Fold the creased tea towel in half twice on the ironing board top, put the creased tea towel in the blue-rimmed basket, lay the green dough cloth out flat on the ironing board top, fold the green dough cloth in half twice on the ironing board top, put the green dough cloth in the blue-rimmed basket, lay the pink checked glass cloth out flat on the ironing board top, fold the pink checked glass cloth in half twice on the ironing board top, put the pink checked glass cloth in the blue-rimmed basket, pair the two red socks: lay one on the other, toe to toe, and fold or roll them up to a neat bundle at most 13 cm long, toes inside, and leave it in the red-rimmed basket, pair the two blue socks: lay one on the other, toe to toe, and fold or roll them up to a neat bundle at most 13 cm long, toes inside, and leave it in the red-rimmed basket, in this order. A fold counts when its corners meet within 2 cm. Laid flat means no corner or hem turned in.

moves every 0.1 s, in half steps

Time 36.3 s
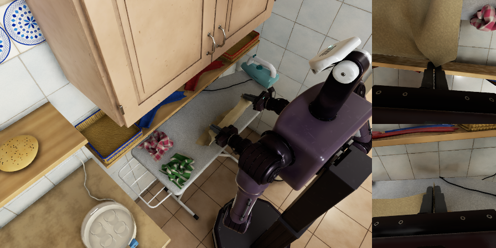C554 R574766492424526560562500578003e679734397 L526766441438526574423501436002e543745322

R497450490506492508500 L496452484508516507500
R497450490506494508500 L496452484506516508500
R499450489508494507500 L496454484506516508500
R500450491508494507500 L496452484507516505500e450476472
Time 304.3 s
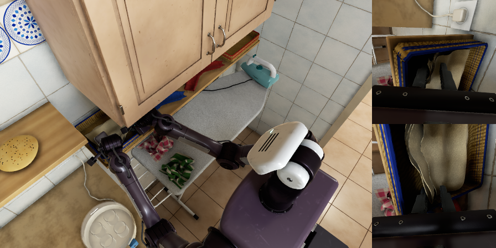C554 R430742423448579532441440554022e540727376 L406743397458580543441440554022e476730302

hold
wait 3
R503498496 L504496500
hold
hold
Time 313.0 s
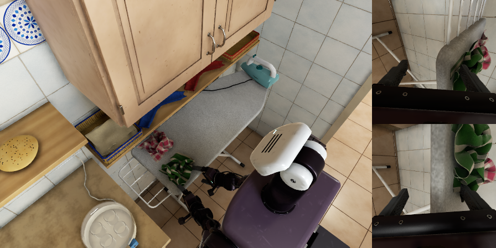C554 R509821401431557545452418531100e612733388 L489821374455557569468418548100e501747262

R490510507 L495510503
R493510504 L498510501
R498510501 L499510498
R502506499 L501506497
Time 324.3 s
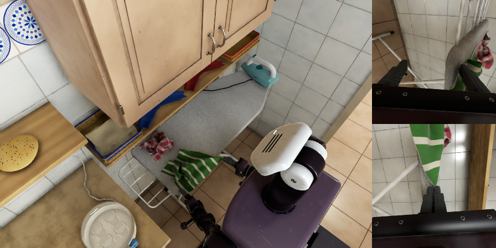C554 R545812419418509556493400505001e620734377 L492824369455557569468418547100e503747259

hold
hold
hold
hold
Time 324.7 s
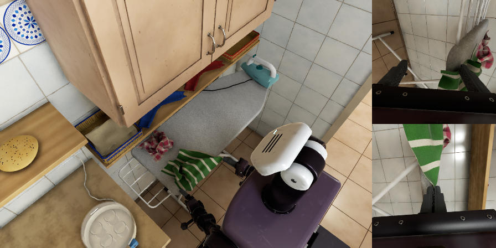C554 R545812419418509556493400505001e620734377 L492824369455557569468418547100e503747259

hold
hold
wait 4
R495498498 L497502499
R489498501 L495502503
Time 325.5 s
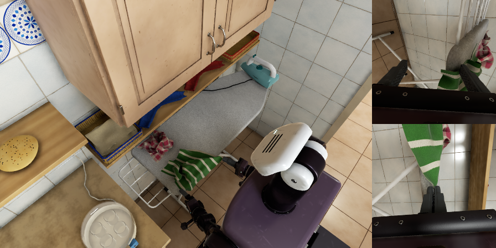C554 R544812419418509556493400505001e620734377 L492824369455557569469418547100e503747259

R487500500 L491502505e489500510
R487500500 L488502508
R486500503 L486502507
R487500502 L488502506
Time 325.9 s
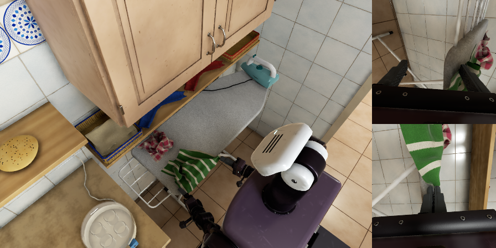C554 R541812420418509556493400505001e618735377 L490824371455557569469418547100e502747260

L490502503
L496502500
hold
hold
R501502497500500500512 L497494499500500500500
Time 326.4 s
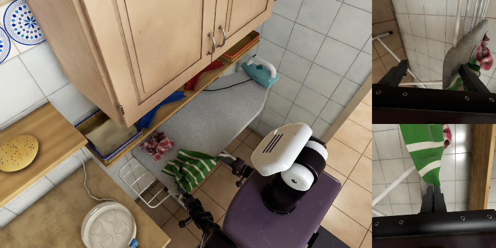C554 R541812420418509556493400505001e618735377 L489824371455557569469418547100e501747261

R501504497500500500530 L499488498504500503494
R500504496 L502484499506500504500
R502504495500500500537 L504482498508500507487
R503504496 L506482499514500511500
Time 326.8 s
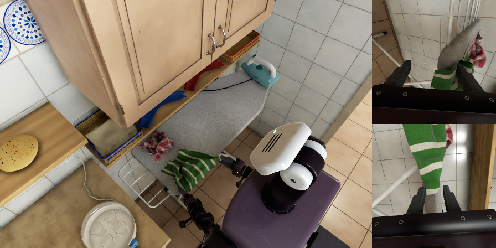C554 R541814420418509556493400505041e617736376 L490821371453551572472414542087e502747260

R501504497500500500519 L509486500520500512492
R497504499 L507488501521500514500
R496502500502500499503 L510488502522500513491
R496500502 L507488501522500513500
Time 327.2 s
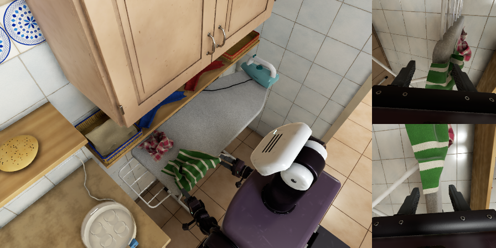C554 R540815420418509556492400504056e616737376 L492818372448533579482406527070e506748263

R496500502 L505488502521498514492
R491498505 L505488504521498514500
R488498506 L503488505521500514494
R488498506 L500488504519500511500
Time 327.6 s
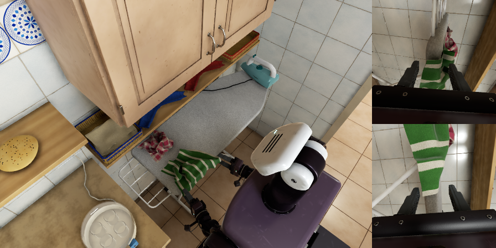C554 R538815422418509556492400504056e615737376 L492816373445515583492401512056e513748271

R489496505 L499490503515500508500
R493496504 L500494500507500505500
L501498497
hold
hold
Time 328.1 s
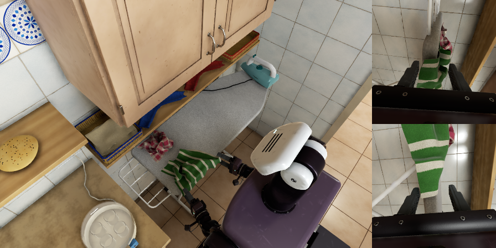C554 R537815423418509556492400504056e614737377 L492815374445509583495400507056e517747275

hold
hold
R504498494501500502500 L495500494500502500500
R505498488 L488502490
R505492488501500502500 L489494492503502501500
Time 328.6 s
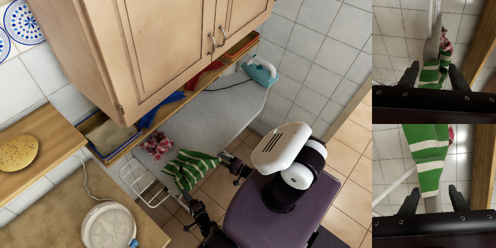C554 R538815422418508556493400504056e614738376 L491815373446509584495400508056e515747274

R505486493501500502494 L495486496503502501493
R508484494 L501486493
R510484493500500500487 L506486490500500500486
R512484492 L505486488
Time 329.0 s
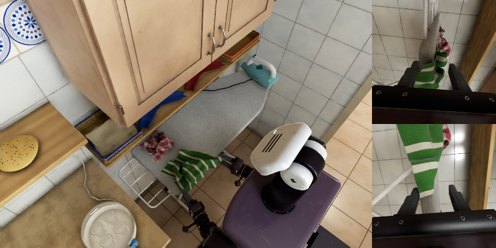C554 R539812421418507557494400504056e618735377 L491812372446508584495400507056e513748270

R512484492501500502474 L505484488500500500474
R510484493 L505484488
R505486493 L503486492
R502492495 L501492497
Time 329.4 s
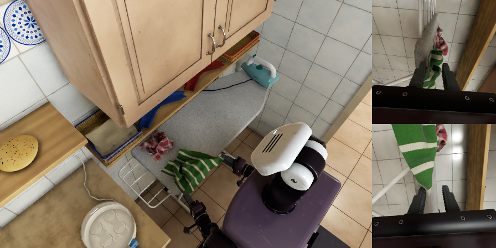C554 R541809420418507557494400504030e621733379 L492809370446509584495400507030e511748266

R501496497 L501496497
hold
hold
hold
hold
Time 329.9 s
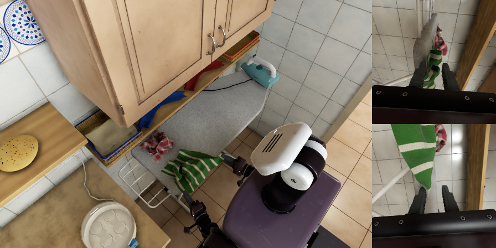C554 R542808420418507557494400504030e621733379 L492809370446509584495400507030e511748266

R500504496500500500490 L501504497500500500490
R501508497500500500480 L501508497500500500480
R501508497 L501510497
R501508497502500499470 L501510497500500500472
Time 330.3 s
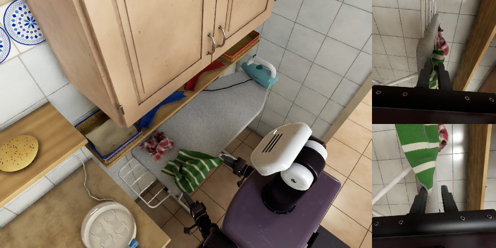C554 R542810419418507556494400504020e620734377 L492811370446509584495400507006e512748267

R501510497 L501510497
R501510497 L500510496
hold
hold
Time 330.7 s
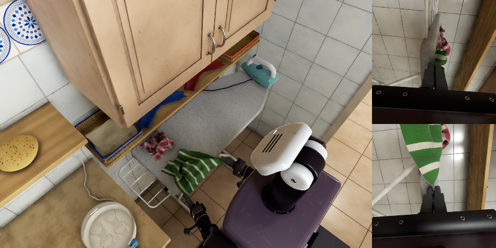C554 R542812419418507557494400503002e618736376 L492813370446509584495400507001e513748269

hold
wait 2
R496484502497500499500 L496484500
R490468507 L490468503501500497500
R485454510496500497500 L486452503500500496500
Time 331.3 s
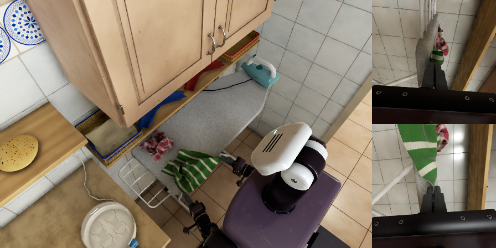C554 R541809420418508557494400505002e621733379 L491809370446509584494400507001e510748265

R481440512496500497500 L481440503500500496500
R481434512496500497500 L479434504500500496500e443492464
R480434510496500497500 L479432504498500496500
R479434508 L481434503
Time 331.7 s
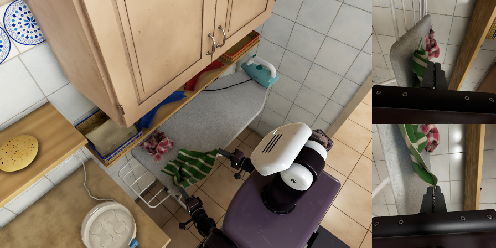C554 R536795423418512557491401508002e628722389 L487795372447512584491401509001e499746257

R479434506499500498500 L479434502
R476434506 L478434500
R475432504e506458533 L476434501
R475432504 L476434501499500498500
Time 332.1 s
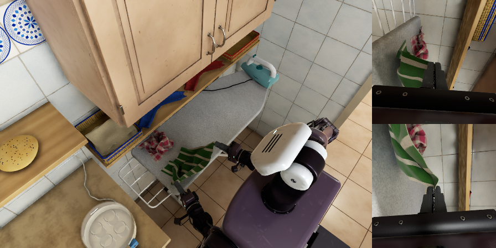C554 R531781425419513557490401509002e630713396 L482781373447512584491401509001e491744252

R475432504 L478432500
R478434500500498500500 L479434499
R481432498 L483434497
R483432497 L484432495
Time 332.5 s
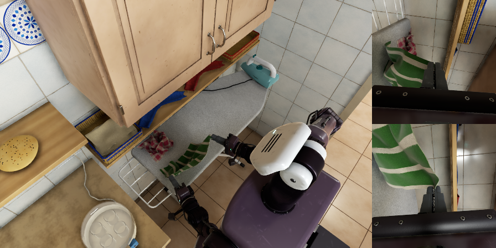C554 R526766426418513556490401509002e632704401 L477766373447514584490401510001e485741248

R485430497501500502500 L484430495503500501500e472488494
R485430497 L485430497504500503500
R485430497504500503500 L485432497504500503500
R487430496504500503500 L485430497
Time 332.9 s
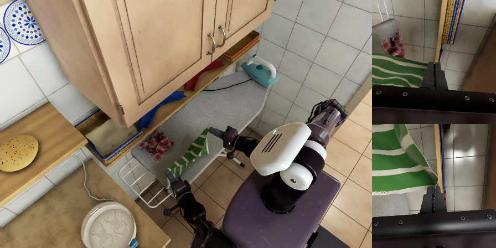C554 R523751426418512556491401508002e634695404 L474751373447511584491401508001e480738247

R488428495502500504500 L488430495504500503500
R487428493502500504500 L490428494
R489432492504500503500 L489432492502500504500
R492444493 L492444493
